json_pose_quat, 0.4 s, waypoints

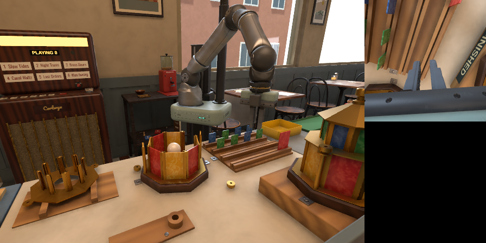R 378 417 133, 0 0 -100, 20 98 0, 16. Base. Camera 1059 485 362, -84 -45 -32, -46 89 -2
{"arm": {"position": [0.378, 0.417, 0.133], "rotation": [0.001, 0.099, 0.995, 0.000], "gripper": 0.016}, "base": [0.000, 0.000, 0.000]}

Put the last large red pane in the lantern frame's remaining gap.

{"arm": {"position": [0.285, 0.509, 0.116], "rotation": [0.000, 0.304, 0.953, 0.000]}}
